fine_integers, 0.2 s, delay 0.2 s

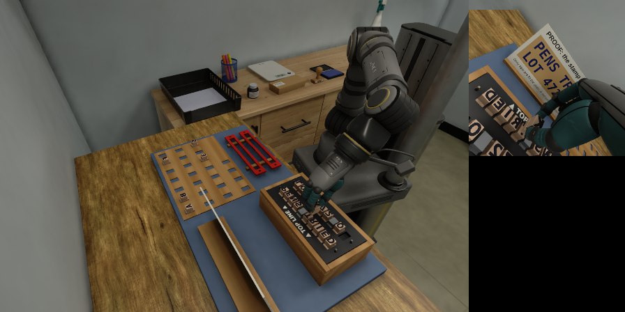R 364 327 134, 7 -9 -99, 98 22 5, 1, tips 18 26 105, 19 51 106, 5 28 69. Base. Camera 601 609 550, -19 -73 -65, -96 27 -1
36362,32697,13443,19012,23627,-388,70,1825,2634,10457,1863,5120,10566,451,2808,6906,0,0,0

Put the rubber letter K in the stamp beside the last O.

31432,38242,11942,18806,23238,-414,23,1831,3105,10331,1815,4620,10425,451,2816,6906,-2,0,0
